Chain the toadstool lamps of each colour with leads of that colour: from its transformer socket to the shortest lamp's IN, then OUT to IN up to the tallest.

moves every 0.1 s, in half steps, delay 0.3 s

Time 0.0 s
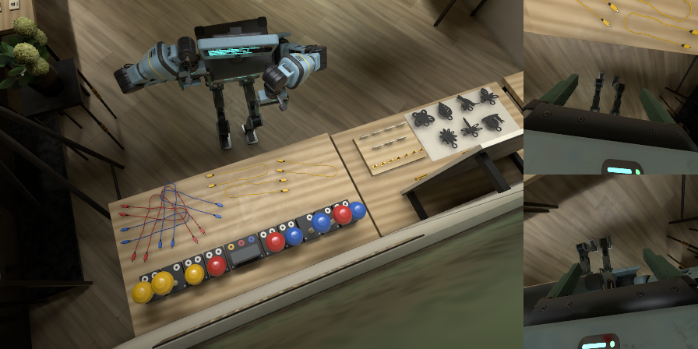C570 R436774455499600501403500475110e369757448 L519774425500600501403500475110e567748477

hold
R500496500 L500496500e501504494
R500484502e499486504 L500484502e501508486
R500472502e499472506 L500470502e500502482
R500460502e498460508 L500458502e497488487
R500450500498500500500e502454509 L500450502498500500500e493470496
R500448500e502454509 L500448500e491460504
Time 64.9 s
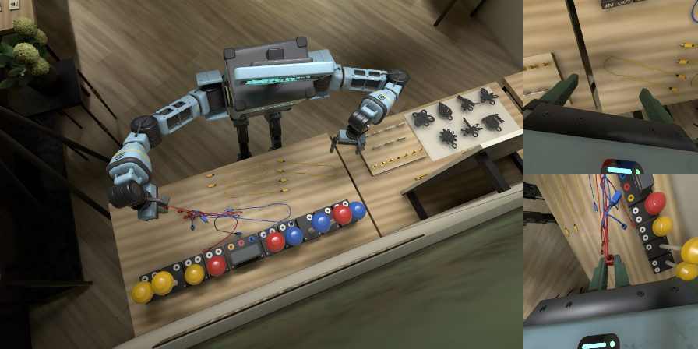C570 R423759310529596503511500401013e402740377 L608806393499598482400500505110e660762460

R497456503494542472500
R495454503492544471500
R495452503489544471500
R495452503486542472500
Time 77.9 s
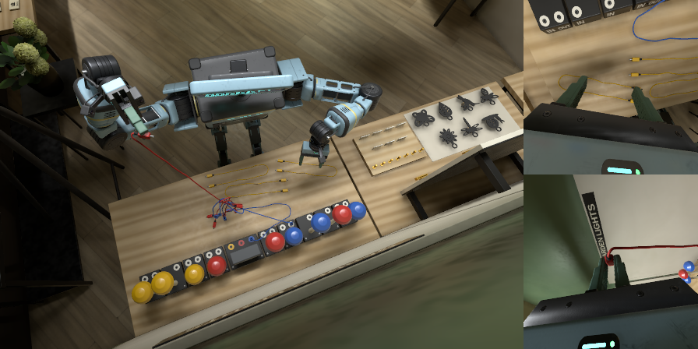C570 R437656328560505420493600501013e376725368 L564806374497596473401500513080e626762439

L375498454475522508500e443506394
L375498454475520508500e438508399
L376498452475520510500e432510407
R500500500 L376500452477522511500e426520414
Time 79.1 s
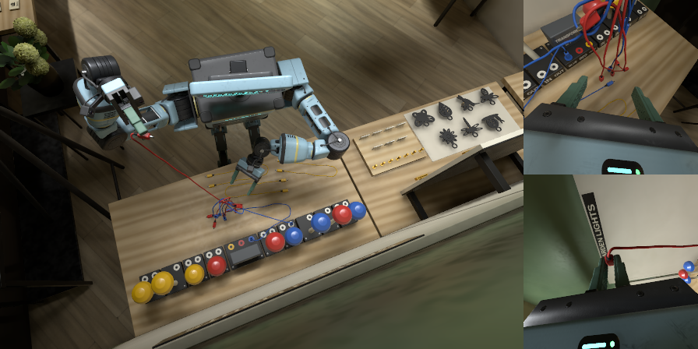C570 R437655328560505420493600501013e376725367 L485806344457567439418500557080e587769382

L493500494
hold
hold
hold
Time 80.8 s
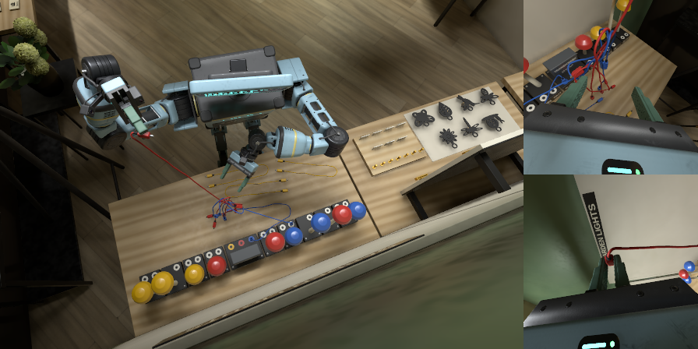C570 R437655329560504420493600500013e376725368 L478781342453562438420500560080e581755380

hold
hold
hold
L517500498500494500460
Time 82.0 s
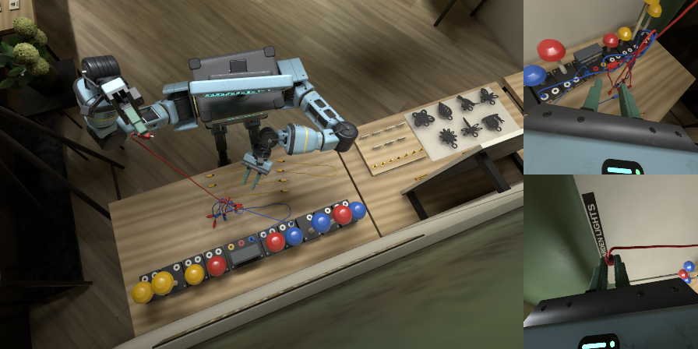C570 R437655328560505420493600501013e376725368 L499783339469564430408500540031e593755387

L581598489504464499500e522550520
L573600487504464499500e517556516
L572604484504464499500e507554512
L568602475506464501500e502552509
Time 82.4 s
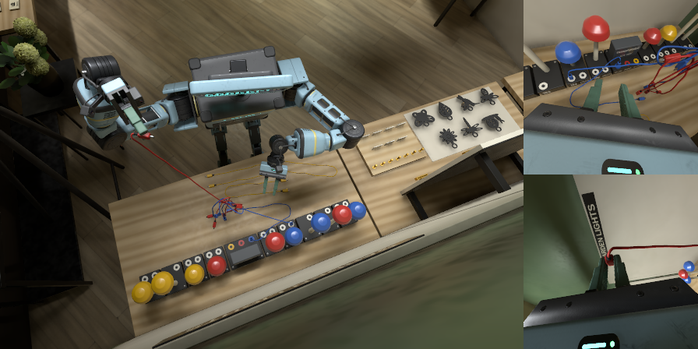C570 R437656328560505420493600501013e376725367 L521800337490567427401500514031e602765394

L564596464506464501500e495550503
L552574457504466501500e483538492
L536554453504472501500e476528482
L522532460502480500500e479516483
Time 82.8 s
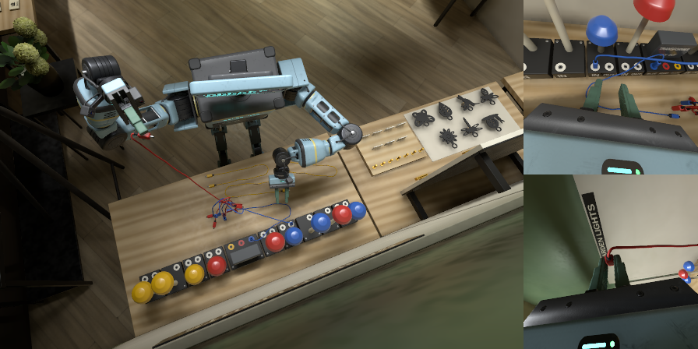C570 R437656328560505420493600501013e376725367 L537823333510570429401500486031e604777397

L510518474500488500500
L506506485500496500500
L503502495
hold
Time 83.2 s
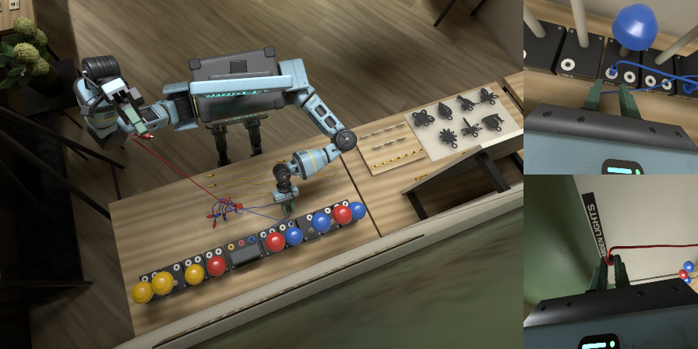C570 R437656328560505420493600501013e376725367 L545836324524572435406500466031e601784394

hold
L502508484500500500497
L505518470
L507522469
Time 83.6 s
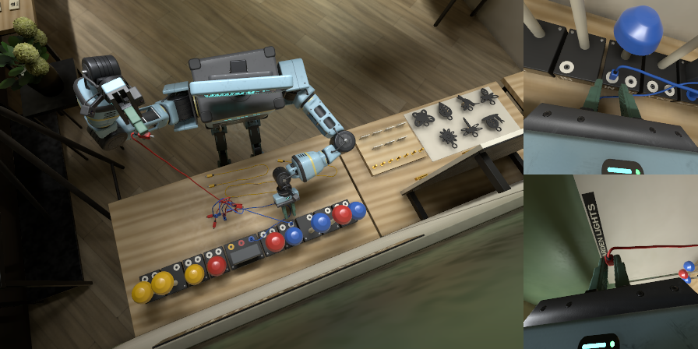C570 R438655328560505420493600500013e376725367 L546837322525572435407500464031e600784394

L509520473
L507516481
L505510489
L503506495
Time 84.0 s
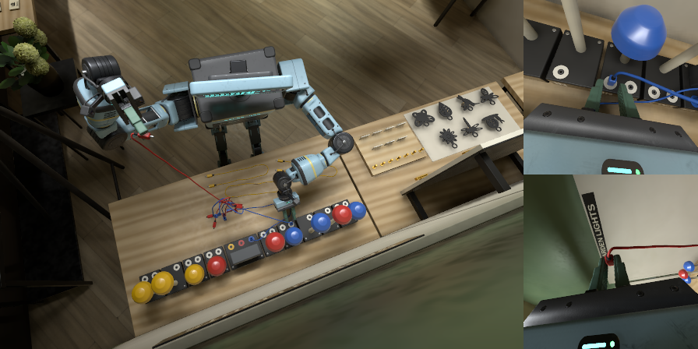C570 R437656328560505420493600501013e376725367 L547840317525572435407500464028e598786393

L500502498
hold
L500498500500500500472
hold
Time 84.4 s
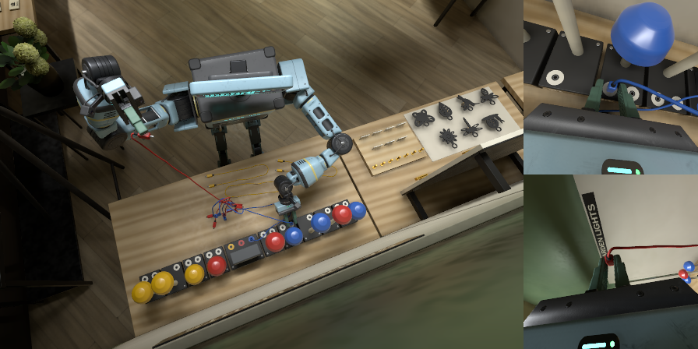C570 R437655328560505420493600501013e376725367 L548843314525572435407500464028e597787392

hold
hold
hold
L500494500
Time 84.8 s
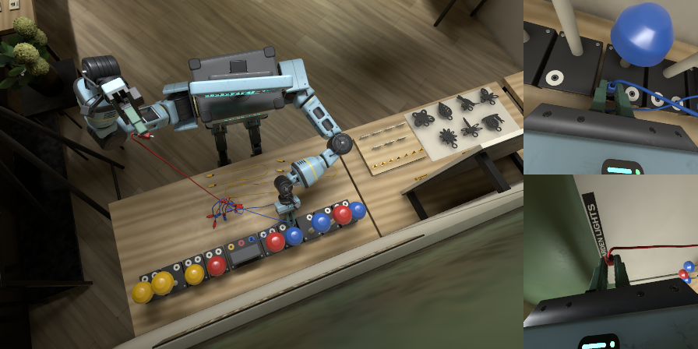C570 R437655328560505420493600501013e376725368 L548842314525572435407500464014e597787392

L500486500
L500480500e502484499
L500472500
L500466500
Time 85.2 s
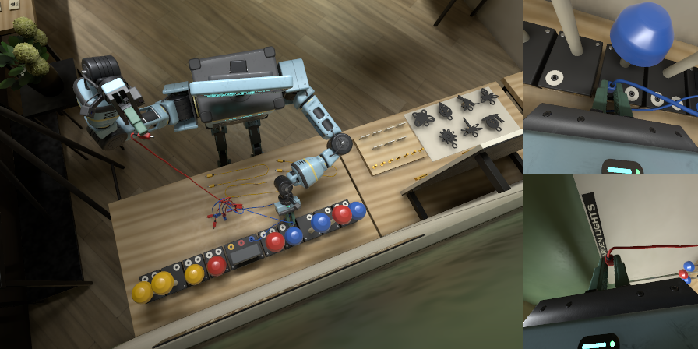C570 R437656328560505420493600501013e376725367 L548842314525572435407500464013e597787392

L501472502
L500488502
L500490498
hold
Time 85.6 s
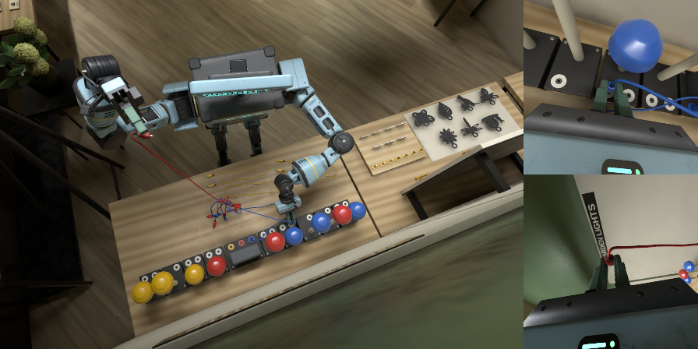C570 R437655329560504420493600500013e376725368 L548837314525572435407500464013e598784392

hold
hold
L500500500
hold
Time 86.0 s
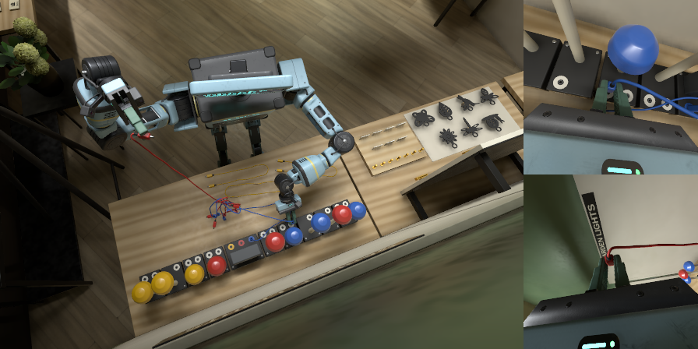C570 R437656328560505420493600501013e376725367 L548836314525572435407500464013e598783392

hold
hold
hold
hold
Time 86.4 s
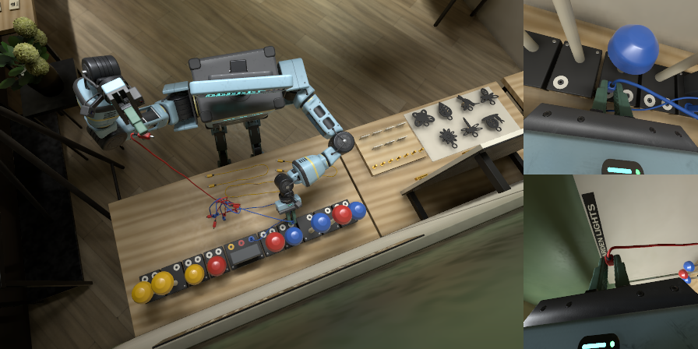C570 R437656328560505420493600501013e376725367 L548836314525572435407500464013e598783392

hold
L491490512
L475478527
L448462543498508500500e496484493
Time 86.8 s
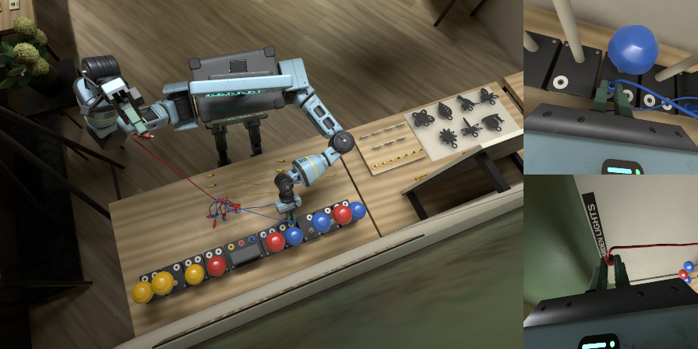C570 R437655328560505420493600501013e376725367 L548836314525572435407500464013e598783392

L424450558498520500500e491476487
L404446563496532499500e489476485
L391448560496542499500e482480481
L385450552494546499500e473476475
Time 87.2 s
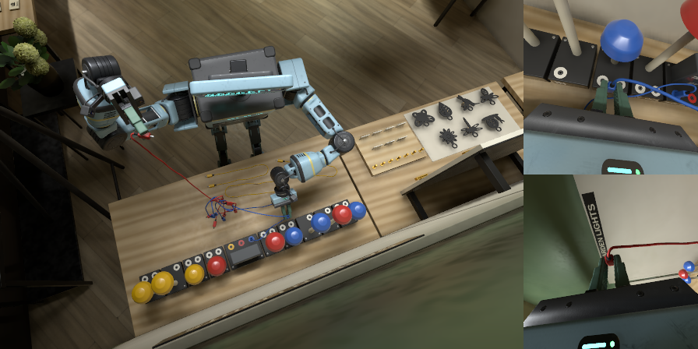C570 R438655328560505420493600500013e376725368 L540830321522571433405500468013e597782391

R499500498 L379452549494548499500
R483500486 L377456542496548501500
R465500473 L374458536496548501500e448482467
R450500459 L370462528496548501500e441478465
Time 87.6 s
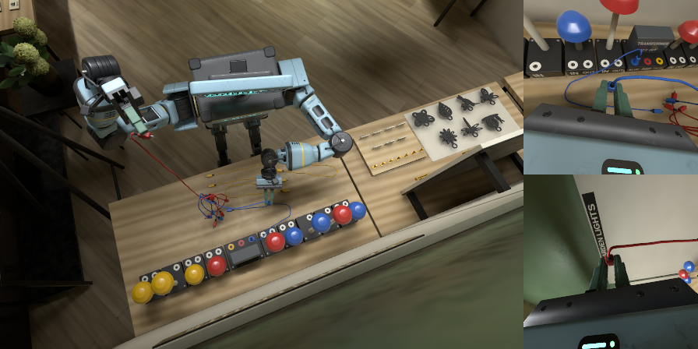C570 R437655328560505420493600500013e376725368 L516818334501568427400500499013e593776387

R442500451 L369466524495548503500e438482469
R452500460 L370468518495546503500e439486471
R469500474 L372472512495546503500e434486474
R486498488 L390476504495540503500e443490480
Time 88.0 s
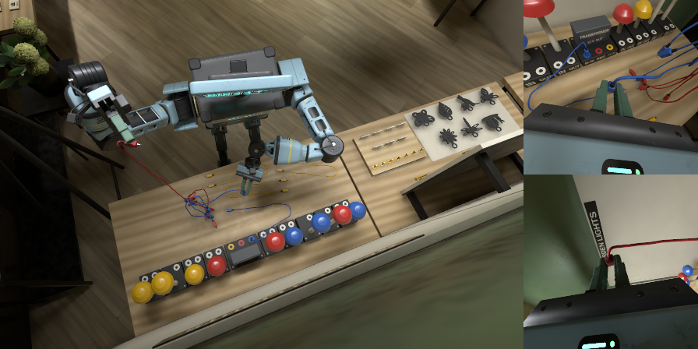C570 R429656321560505420493600501013e374727367 L488809341474566430406500535013e582772379

R497498497 L414482500497532503500e456492487
L441490498498520501500
L464494497498510501500
L482498498
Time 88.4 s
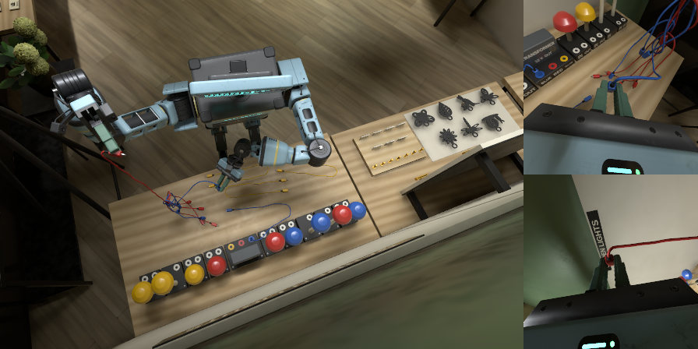C570 R423655316560505420493600501013e373728367 L462804343451563440422500563013e568769374

L492498498
hold
hold
hold
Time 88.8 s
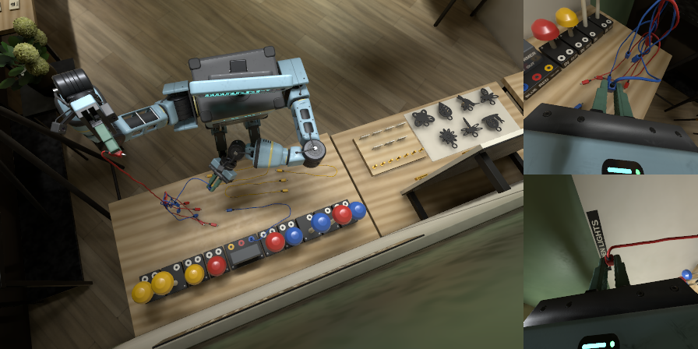C570 R423656316560505420493600501013e373728367 L454802343446562443427500569013e562768372

L500500500
hold
hold
hold
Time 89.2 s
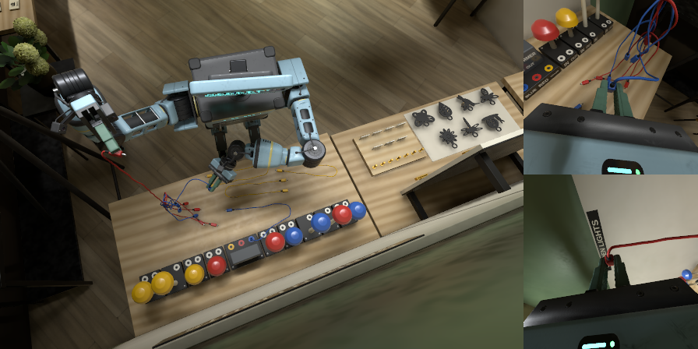C570 R423656316560505420493600501013e373728367 L454802343446562443427500568013e561768372

hold
hold
hold
hold
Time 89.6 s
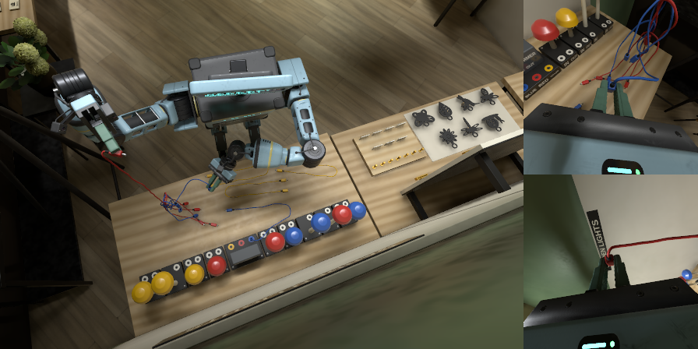C570 R423655316560505420493600501013e373728367 L454802343446562443427500568013e561768372

R502500500 L502500500
R504500501 L504500501 B500498500
R508500500 L508500500 B499497500
R506500499 L508500500 B499496500
R510498502 L510500502 B499495500
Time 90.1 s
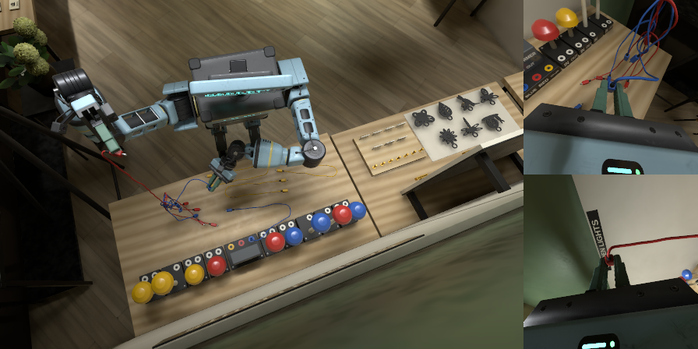C570 R424656316560505420493600501013e373728367 L455802343446562443427500568013e561768372

R514498501 L512500501 B499493500
R515500499 L514500501 B499492500
R515500499 L516500502 B499492500
R516500502 L518500502 B499491500
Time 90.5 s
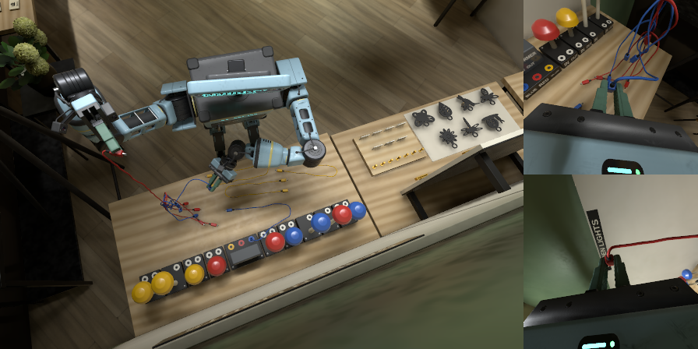C570 R424655317560505420493600500013e372728367 L455802343446562443427500568013e562769373

R522500503 L522500501 B498490500
R522500501 L522500501 B498489500
R524500502 L522500501 B498488500
R524500502 L524500502e525492508 B498487500
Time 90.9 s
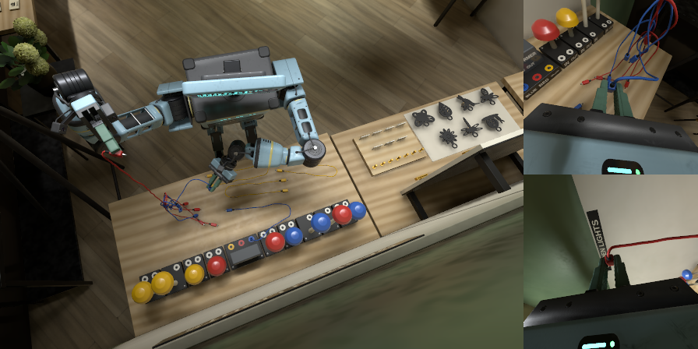C570 R424655316560505420493600500013e370727366 L455802343446562443427500568013e562769373

R526500502 L526500502 B498487500
R528498505 L528500503 B498486500
R530498503 L530500503 B497485500
R529500501 L530500503 B497485501
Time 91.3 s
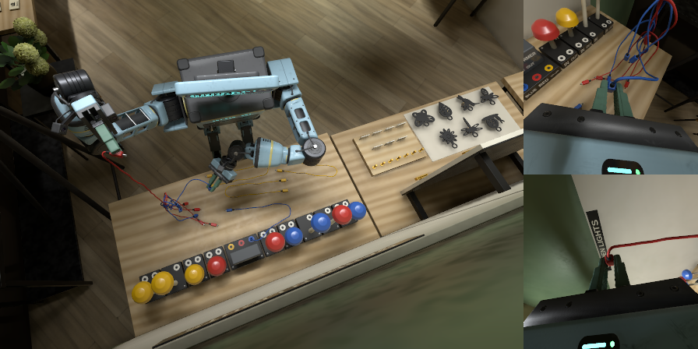C570 R424656316560505420493600501013e366727364 L455802343446562443427500568013e562768374

R528500503 L530500503 B497485501
R534500502 L533500502 B498484500
R534500502e510490500 L533500502 B498484500
R533500502 L533500502 B497484500
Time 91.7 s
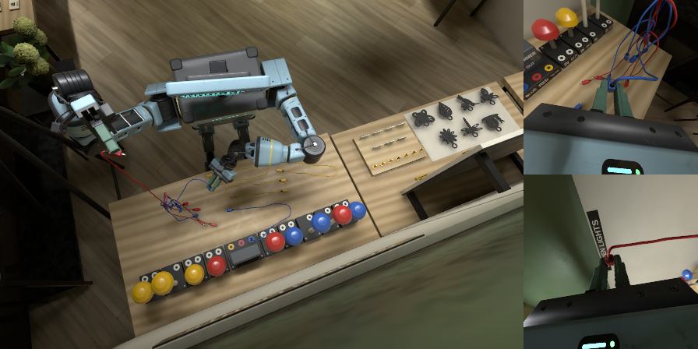C570 R423655316560505420493600500013e363725362 L455802343446562443427500568013e562768377

R532498504 L534500504 B497484500
R532498506 L532500504e530492520 B497484500
R534500504 L533500502 B497483500
R534500502 L533500502 B497483500
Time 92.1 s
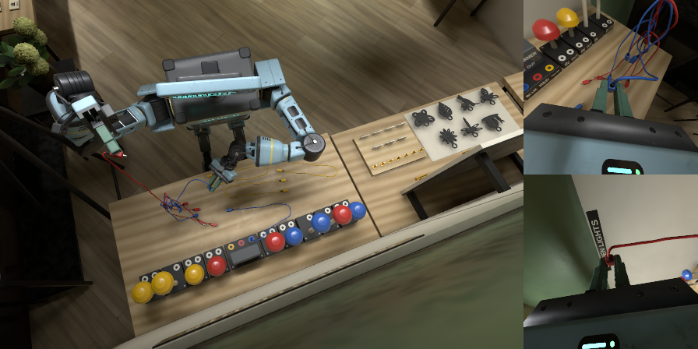C570 R424656316560505420493600501013e358724361 L455802343446562443427500568013e562769380

R531500501 L532502504 B498484500
R532498504 L534500504 B498484500
R533500502 L533500502 B497484500
R531500501 L531500501 B497485500
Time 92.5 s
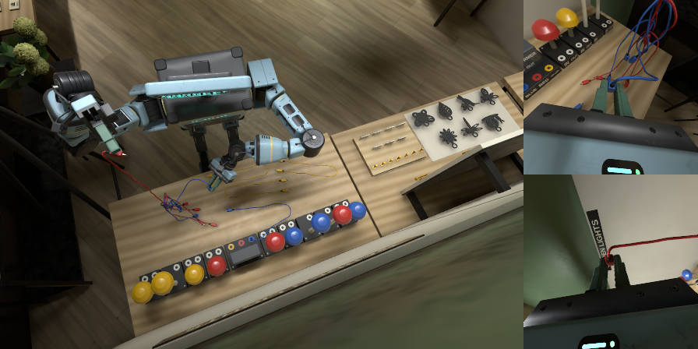C570 R424656316560505420493600501013e355722359 L455802343446562443427500568013e561768384

R528498505 L528500503 B497486500
R528498503 L530500503 B498486500
R528500503 L528500503 B498486500
R527500500 L526500502 B498487500
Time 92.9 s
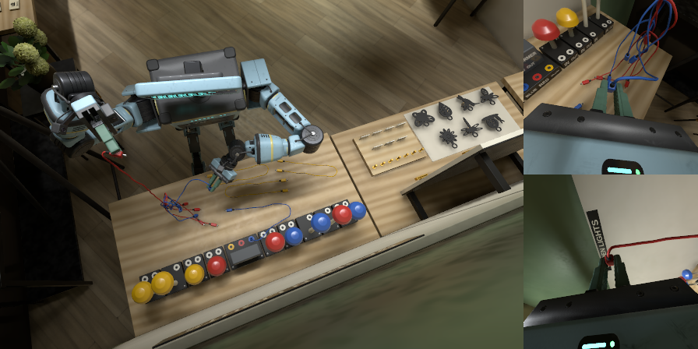C570 R424656316560505420493600501013e352720358 L455802343446562443427500568013e560768388

R522500501 L522500501 B498488500
R524498504 L524500502e514490518 B498489500
R522500501e510494502 L522500503 B498489501
R520500501e508494502 L520500503 B498490501
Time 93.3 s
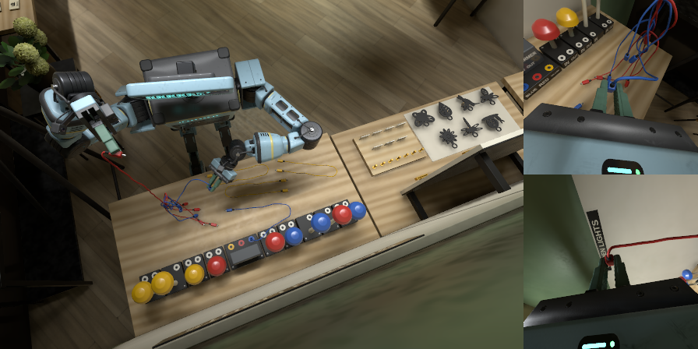C570 R423656316560505420493600501013e349719357 L455802343446562443427500568013e560768393

R517498504e508494500 L516500500 B499491500
R516500502 L516500502500500498500 B499492499
R516500500 L514500501 B499493500
R510500500 L512500501 B499495500
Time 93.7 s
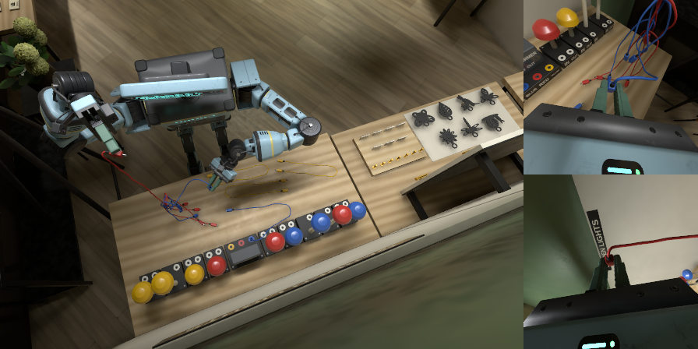C570 R423655316560505420493600500013e347717356 L455802343446562443427500568013e558766397

R508498502 L510500500 B499496500
R510500502 L508500500 B499497500
L504500501 B500497500
R502500500 L502500500
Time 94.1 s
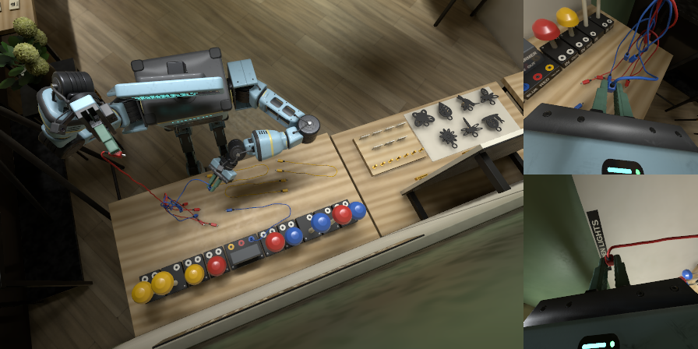C570 R423655316560505420493600500013e346717356 L455802343447562443427500568013e557766399

R500500498
hold
hold
hold
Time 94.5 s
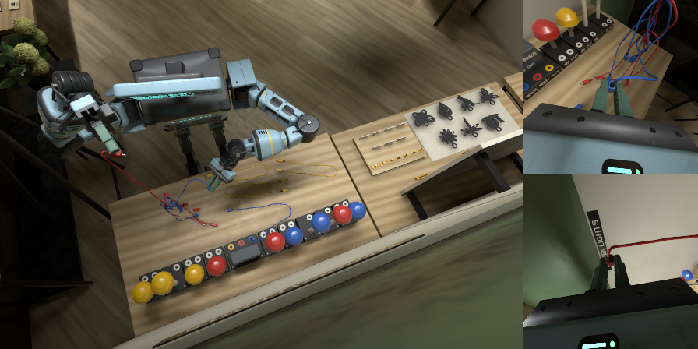C570 R423656316560505420493600500013e346716355 L454802343447562443427500568013e557766400

hold
L496510501506498493500
L491522502513496487500
L484538500524494479500
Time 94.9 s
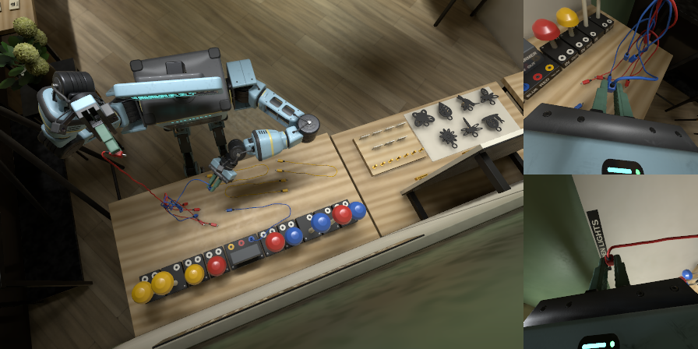C570 R424655316560505420493600500013e346716355 L455802343447562443427500568013e557766400

L475554502533492473500
L470564503536490470500
L472570504536490470500e415488432
L474570504538490470500e418492441
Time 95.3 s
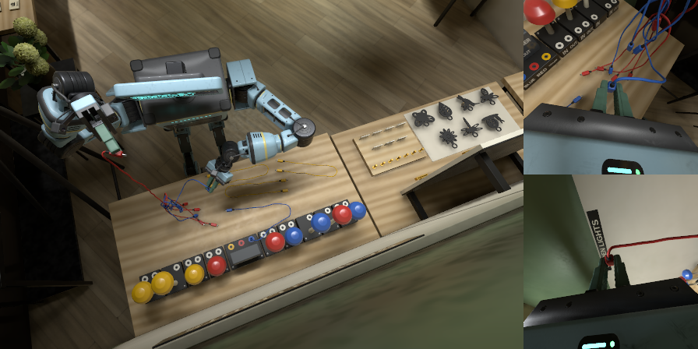C570 R424655316560505420493600500013e346716355 L452809343457576451425500566013e552763394

L474570504540490471500e414502446
L474570504540490472500
L476574505540490472500
L479572503540490472500
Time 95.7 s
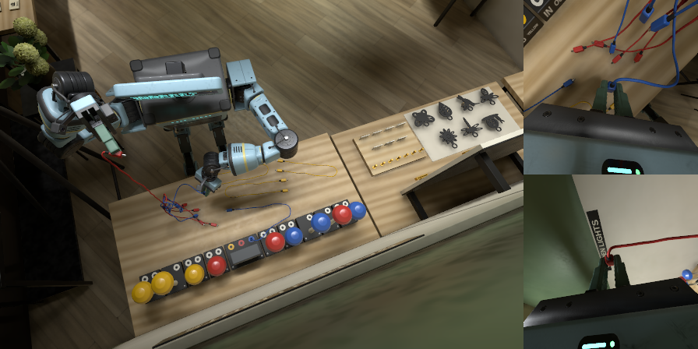C570 R424655316560505420493600500013e346716355 L446824344480594473420500560013e534761379

L483570504539490474500
L487560503534492479500
L491548502527494484500
L498532501517496490500
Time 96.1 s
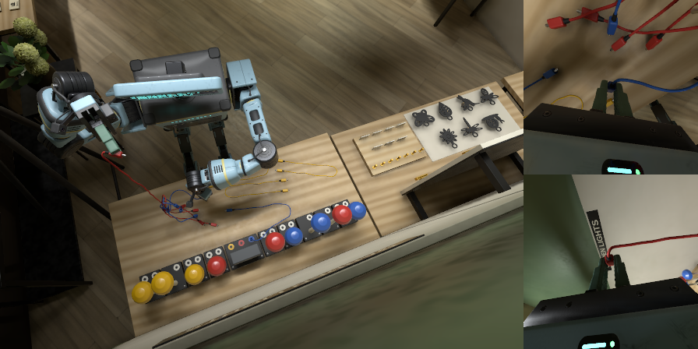C570 R424656316560505420493600500013e346716355 L441840345502600503416500554013e514767369

L500520500508498494500
L500510500
L500506500500500500517
L500502498
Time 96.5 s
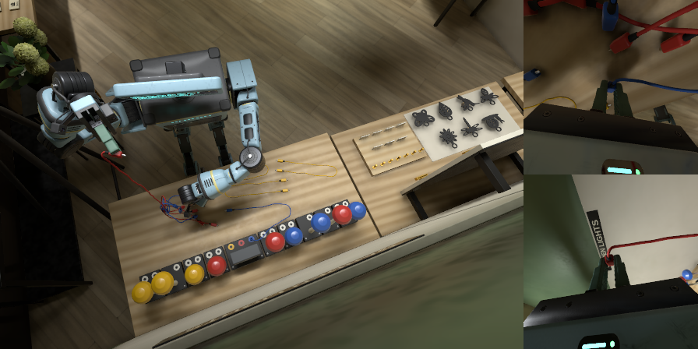C570 R423655316560505420493600500013e346716355 L439849345512597521413500550013e501775367

hold
hold
L500498500
L500492500
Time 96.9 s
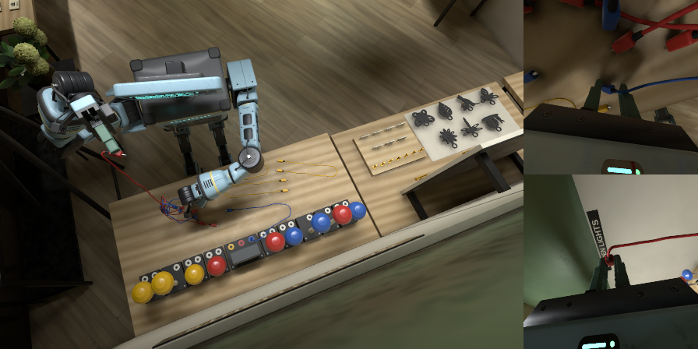C570 R424655316560505420493600500013e346716355 L439850345513597521414500550030e499776367

R500496500 L499484498
R500476500 L497472495e499478498
R500450502 L495460495498500501540
R499422504e554458523 L495452497488504507540
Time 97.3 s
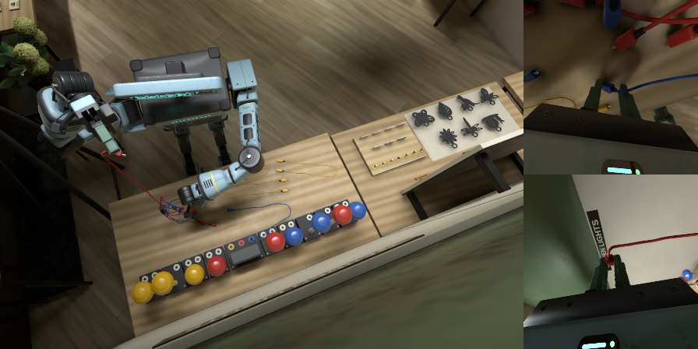C570 R423655316560505420493600500013e346716355 L439849345513597521414500550030e500776367

R501410502e566450532 L494448499478508513540
R502428500e558458532 L496448499468510521540
R500454502e540474522 L494448499461514526529
R499480498e520490509 L494448501458516529500
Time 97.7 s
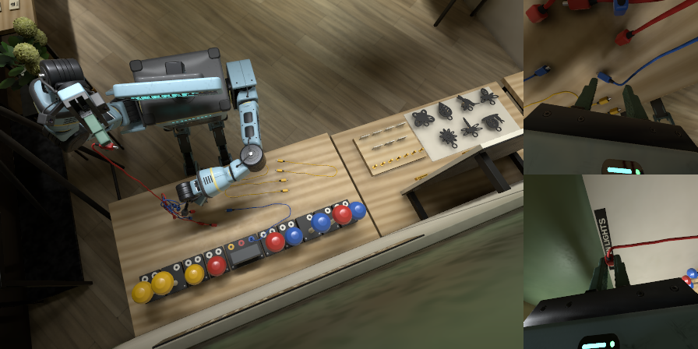C570 R423643316561505421493600501013e352710359 L438840344509598515415500552054e501770367

R498492500 L494446501460516531500
L496446501461516534500
L495448503461516534500
L495448503461516534500
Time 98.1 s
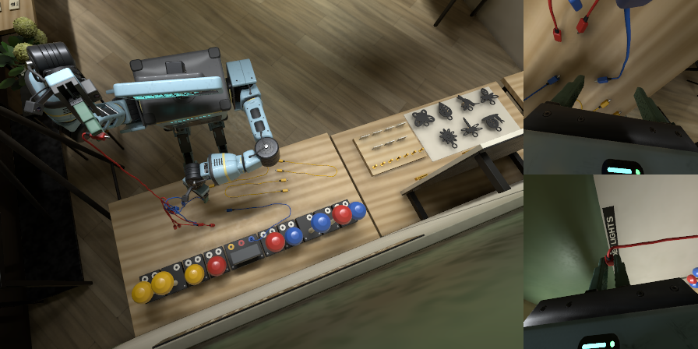C570 R424634316560505420493600501013e362704364 L437828344489598485421500561090e515762370

L495450503463514534500
L495454503467514535500
L497460503470514532500e557530538
L497470503478510523500
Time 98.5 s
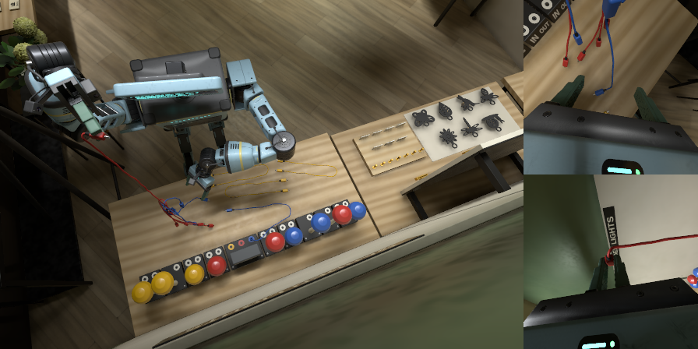C570 R424634316560505420493600500013e362703364 L436817345462584461428500570090e531762377

R500500500 L498484501486506515500
L500492500494504509500
L500500500
L500500500500500500500
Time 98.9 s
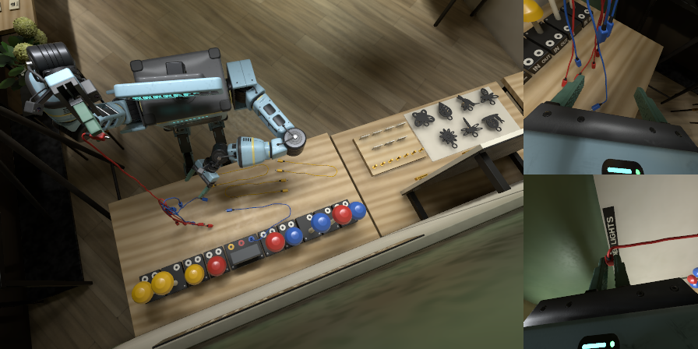C570 R424634316560505420493600500013e362704364 L435809346442564450435500576090e543768385

hold
L500500500
hold
hold
